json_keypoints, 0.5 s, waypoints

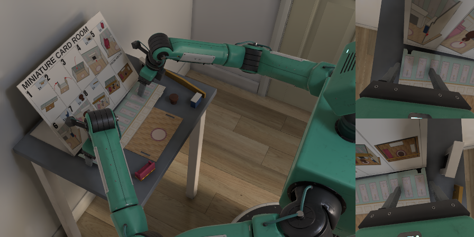R 728 -166 21, 26 6 -96, 0 -100 -6, 79. L 728 166 21, 26 -6 -96, 0 -100 6, 80. Base. Camera 184 718 1103, 27 -57 -78, -90 -44 2
{"right": {"points": [697.2, -172.7, 137.2, 728.5, -116.5, 24.5, 728.2, -215.1, 18.5]}, "left": {"points": [696.9, 173.7, 136.9, 727.8, 116.2, 24.5, 728.2, 215.9, 18.0]}, "base": [0.0, 0.0, 0.000]}

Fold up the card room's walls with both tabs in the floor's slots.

{"right": {"points": [697.0, -159.8, 157.9, 728.9, -103.8, 45.3, 728.6, -202.5, 39.5]}, "left": {"points": [696.7, 162.4, 163.5, 728.1, 104.8, 51.3, 728.6, 204.5, 44.7]}, "base": [0.2, -0.2, 0.000]}
